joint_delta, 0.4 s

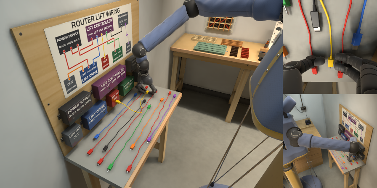R joints 82 37 -114 92 -73 -14 153, 737 -323 8, -2 -22 -97, 99 -12 1, 24, tips 0 -24 159, 15 23 160, -15 22 160. Torso joints 867. Base. Camera 335 681 768, 33 -74 -58, -91 -40 0

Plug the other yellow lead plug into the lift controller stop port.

R497498499494504499495499t500499500i500501502m500500500 B500500500
